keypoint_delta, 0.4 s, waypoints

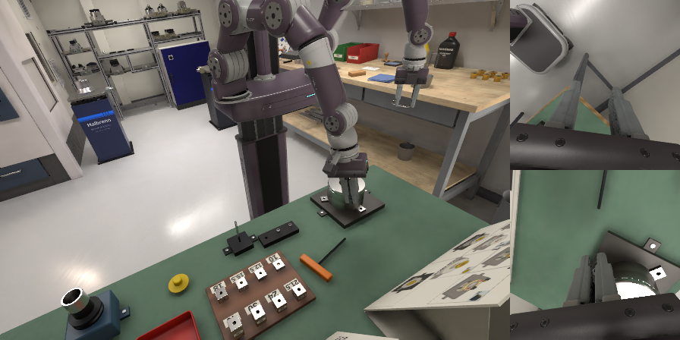R 212 465 534, 16 97 -17, -86 22 46, 9. L 516 359 912, 0 100 1, 91 1 -41, 40. Base. Camera 1420, -6 54 84, 99 12 0

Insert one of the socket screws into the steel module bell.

R536499504477510536486500509 L500500500 B500500500
